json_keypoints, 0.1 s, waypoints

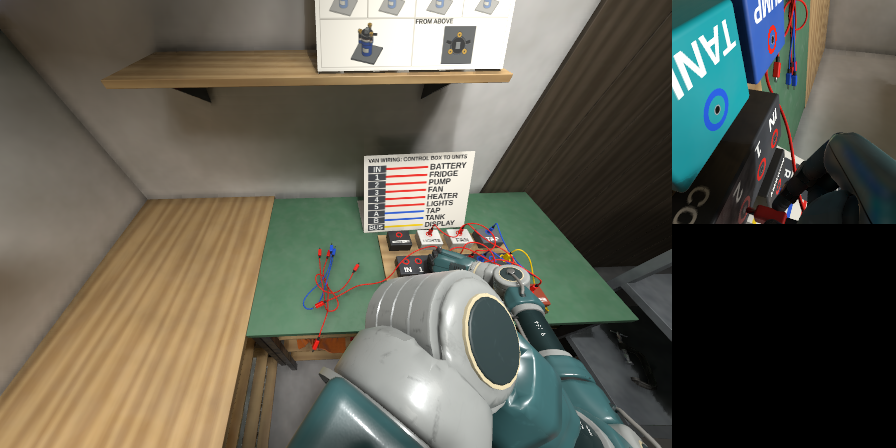R 71 -578 893, 45 -67 -59, 84 55 1, 1, tips 16 35 124, 16 57 125, 7 45 63, -10 43 55, -22 42 51. Base. Head -54 49. Camera 94 -67 1521, 39 -52 -76, -80 -59 0
{"arm": {"points": [17.4, -496.9, 963.0, 62.5, -583.4, 892.4, 80.0, -572.0, 892.7], "thumb": [16.2, 35.5, 124.4], "index": [15.9, 57.3, 125.4], "middle": [6.7, 45.5, 62.9], "ring": [-9.9, 43.0, 55.4], "little": [-21.7, 41.5, 50.6]}, "base": [0.0, 0.0, 0.000], "head": [-0.935, 0.856]}

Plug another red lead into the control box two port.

{"arm": {"points": [17.3, -497.2, 957.7, 62.5, -583.6, 887.0, 79.6, -572.4, 887.2], "thumb": [16.8, 48.5, 120.4], "index": [18.2, 44.7, 120.0], "middle": [6.5, 45.5, 62.8], "ring": [-10.2, 43.4, 55.8], "little": [-21.2, 41.1, 51.1]}, "base": [-0.2, 0.0, 0.000], "head": [-0.926, 0.856]}
